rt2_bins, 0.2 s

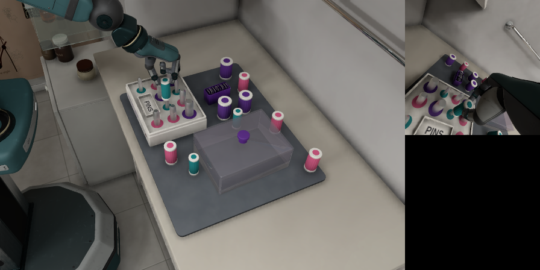R 530 4 149, -1 0 -100, 100 -2 -1, 10, tips 15 30 124, 16 64 125, 6 45 63. Base. Camera 498 -725 773, 12 64 -76, 99 -17 1

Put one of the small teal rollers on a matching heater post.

0 128 128 110 128 128 128 255 128 128 128 128 128 128 128 128 128 128 128 128
